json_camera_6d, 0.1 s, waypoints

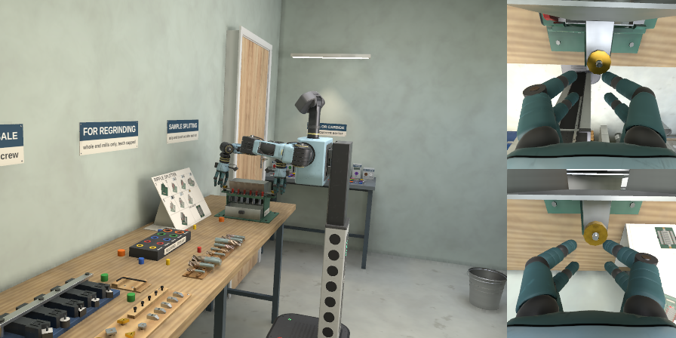R -199 90 2530, -19 97 18, -27 12 -96, 35, tips 19 -28 131, 19 23 130, -19 28 131, -19 -28 131. L 148 126 2416, -5 99 14, 27 -12 95, 33, tips 18 21 129, 19 -27 131, -19 -28 131, -19 28 131. Base. Camera 623, 5 -99 -14
{"right": {"position": [-0.199, 0.090, 2.530], "rotation": [0.945, 0.228, -0.235, -0.268, 0.124, -0.955], "gripper": 0.035, "thumb": [0.019, -0.028, 0.131], "index": [0.019, 0.023, 0.130], "middle": [-0.019, 0.028, 0.131], "ring": [-0.019, -0.028, 0.131]}, "left": {"position": [0.148, 0.126, 2.416], "rotation": [-0.961, -0.084, 0.264, 0.272, -0.121, 0.955], "gripper": 0.033, "thumb": [0.018, 0.021, 0.129], "index": [0.019, -0.027, 0.131], "middle": [-0.019, -0.028, 0.131], "ring": [-0.019, 0.028, 0.131]}, "base": [0.000, 0.000, 0.000]}

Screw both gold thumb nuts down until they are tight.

{"right": {"position": [-0.189, 0.092, 2.518], "rotation": [0.981, 0.194, 0.009, -0.018, 0.140, -0.990], "gripper": 0.035, "thumb": [0.019, -0.028, 0.131], "index": [0.019, 0.025, 0.131], "middle": [-0.019, 0.028, 0.131], "ring": [-0.019, -0.029, 0.131]}, "left": {"position": [0.138, 0.125, 2.432], "rotation": [-0.999, -0.050, 0.016, 0.023, -0.138, 0.990], "gripper": 0.037, "thumb": [0.019, 0.027, 0.130], "index": [0.019, -0.027, 0.131], "middle": [-0.019, -0.028, 0.131], "ring": [-0.019, 0.028, 0.131]}, "base": [0.000, 0.000, 0.000]}
